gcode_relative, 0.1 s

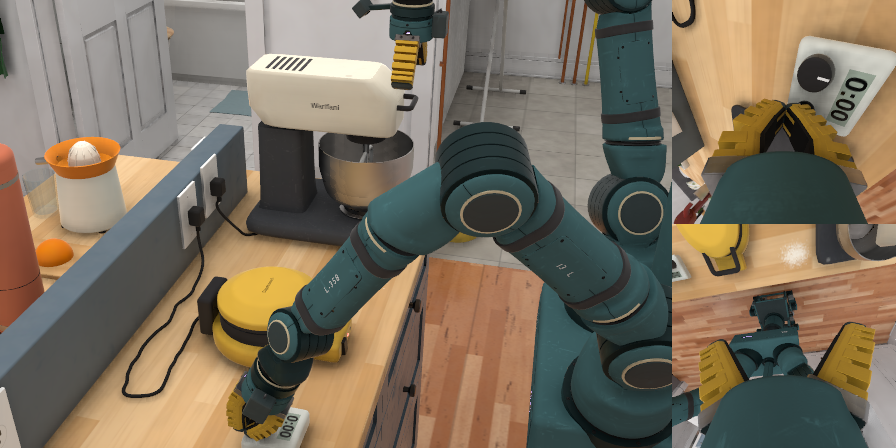R 438 -157 431, 0 0 -100, 0 -100 0, 87. L 571 292 54, 42 0 -91, -91 0 -42, 0. Camera 229 1070 854, 23 -84 -49, -97 -26 0

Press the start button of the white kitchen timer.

T2 G91 G1 X0.1 Y0.2 Z-1.4 A0.0 B0.0 C0.0 S0.4
